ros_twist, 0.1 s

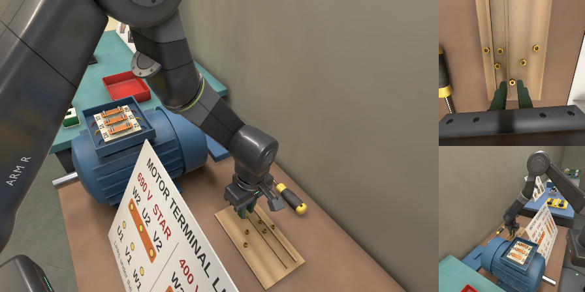R 583 -79 41, 0 0 -100, -98 18 0, 18. Base. Camera 270 -278 629, 52 49 -70, 69 -72 1

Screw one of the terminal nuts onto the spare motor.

twist: {linear: {x: -0.002, y: 0.001, z: -0.009}, angular: {x: 0.00, y: 0.00, z: 0.00}}
gripper: {position: 0.018}
cmd_vel: {linear: {x: 0.000, y: 0.000}, angular: {z: 0.00}}
